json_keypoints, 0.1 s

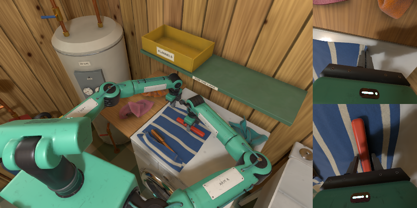R 624 -223 18, 0 -1 -100, 96 -28 0, 42. L 746 -66 13, 0 0 -100, 96 -28 0, 2. Base. Camera 11 -306 899, 59 29 -75, 41 -91 -3
{"right": {"points": [624.3, -222.1, 138.2, 594.5, -214.0, 18.1, 654.4, -231.5, 18.3]}, "left": {"points": [746.1, -65.9, 133.5, 756.8, -69.2, 13.5, 735.5, -63.0, 13.5]}, "base": [0.0, 0.0, 0.000]}

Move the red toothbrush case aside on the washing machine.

{"right": {"points": [623.9, -221.4, 143.5, 594.1, -213.3, 23.4, 654.0, -230.8, 23.6]}, "left": {"points": [746.1, -66.0, 132.9, 755.7, -69.1, 12.9, 736.6, -63.4, 12.9]}, "base": [0.1, 0.1, 0.000]}
